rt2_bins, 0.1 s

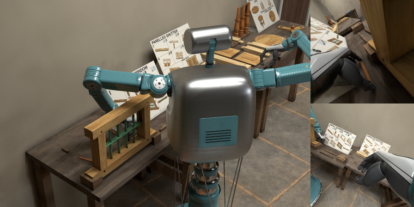R 359 -403 353, -14 33 -93, 77 63 10, 23, tips 15 28 125, 24 66 125, 6 66 125. L 267 338 15, -19 -17 -97, -67 74 0, 60, tips 15 3 125, 16 -99 126, 6 -44 68. Base. Camera -1639 504 1387, 84 -12 -52, -14 -99 0

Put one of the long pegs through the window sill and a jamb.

0 128 128 128 128 128 128 192 128 128 128 128 128 128 128 128 128 125 133 128 128 128 128 136 128 128 128 128 128 128 128 128 128 128 128 128
